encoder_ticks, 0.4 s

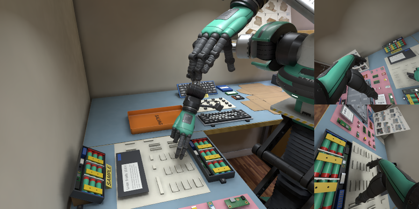R joints 84 67 -103 118 51 -38 14, 475 -195 57, 17 -18 -97, 66 75 -2, 96, tips 15 -13 123, 24 106 124, 6 106 126, -10 40 66, -22 39 59. L joints 97 13 -56 91 52 -110 60, 519 -9 408, 0 0 -100, -100 0 0, 96, tips 15 12 123, 21 -106 124, 4 -106 125, -13 -107 122, -28 -104 102. Torso joints 261. Base. Camera 833 347 531, -39 -82 -41, -90 44 -3
3007,2813,880,3386,2627,1613,2212,96,15,-13,123,24,106,124,6,106,126,-10,40,66,-22,39,59,3150,2200,1412,3083,2645,792,2727,96,15,12,123,21,-106,124,4,-106,125,-13,-107,122,-28,-104,102,261,0,0,2048

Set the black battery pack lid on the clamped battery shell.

2997,2609,946,3110,2636,1497,2521,96,15,-13,123,24,105,124,7,106,125,-10,40,66,-21,39,59,3149,2200,1413,3083,2645,792,2727,96,15,12,123,21,-106,124,4,-106,125,-13,-107,122,-28,-104,102,261,0,0,2048
